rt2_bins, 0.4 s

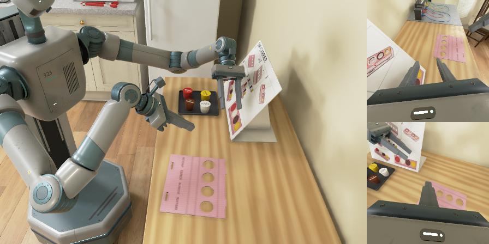R 682 16 190, 56 53 -64, 64 -76 -6, 0. L 752 247 151, 41 -68 -60, -78 -61 16, 58. Base. Camera 990 -669 834, -34 69 -64, 89 45 2

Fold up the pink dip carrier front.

0 143 103 78 112 138 121 255 144 64 94 161 136 96 145 128 128 128
